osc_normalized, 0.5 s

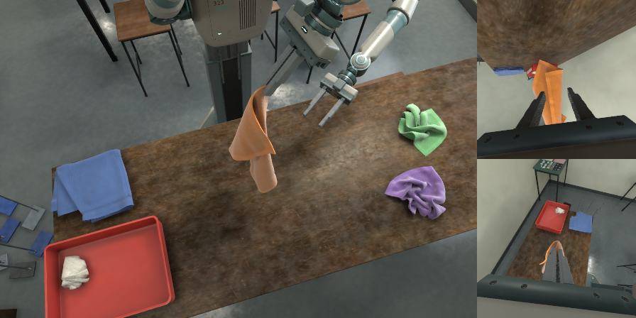R 608 -45 658, 13 -60 -79, -98 -17 -3, 3. L 515 178 271, 51 -82 -24, 85 53 0, 56. Base. Camera 1010 -206 1238, -40 8 -91, 27 96 -4

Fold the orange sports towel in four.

[-0.001, 0.004, 0.160, 0.000, 0.000, 0.000, 1.00, 0.005, -0.003, 0.165, 0.000, 0.000, 0.000, 0.12, 0.000, 0.000, 0.000]
